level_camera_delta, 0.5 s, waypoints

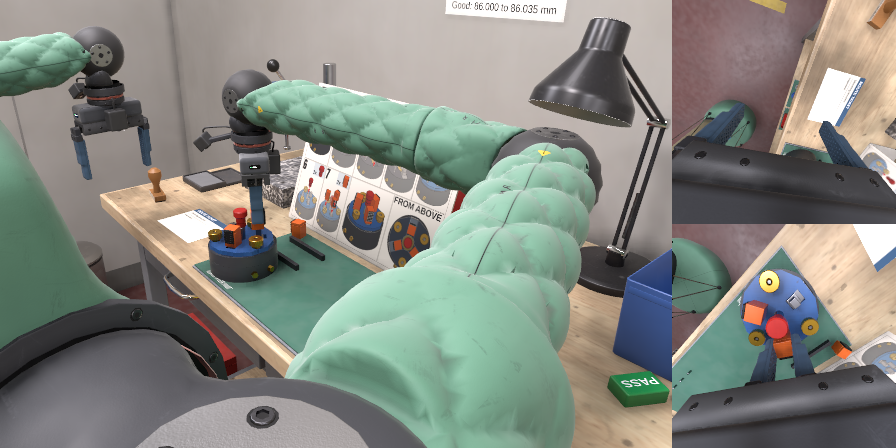R -142 397 916, 0 100 0, -18 0 98, 21. L -418 339 1015, 0 100 1, 74 -1 67, 105. Camera 508, 0 41 91, 100 0 0

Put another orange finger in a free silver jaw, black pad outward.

R500513500500500500479 L500500500
